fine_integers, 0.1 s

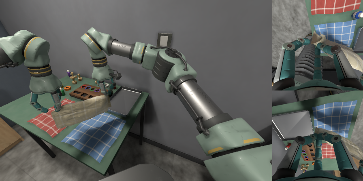R 563 -30 220, 1 -5 -100, -17 98 -5, 0, tips 0 -6 146, 6 1 141, -7 8 147. L 525 191 220, -5 10 -99, 94 -34 -8, 18, tips 0 7 146, 28 -16 147, -10 -6 148. Base. Head -19 35. Camera 109 -26 533, 78 -27 -57, -32 -95 0
56321,-3005,21990,-2671,31212,-797,0,0,-590,14626,557,95,14090,-652,755,14666,52534,19059,21967,-24884,-17309,-163,1772,0,680,14602,2840,-1617,14683,-953,-572,14786,0,0,0,-3271,6042

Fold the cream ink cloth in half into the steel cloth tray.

56266,-2861,22020,-2681,31208,-817,2682,0,1935,12843,-1489,-846,12487,2428,-1357,11827,52508,19200,21980,-24899,-17327,-143,1487,0,592,14562,2801,-1570,14667,-666,-356,14641,2235,-5105,690,-3273,6041
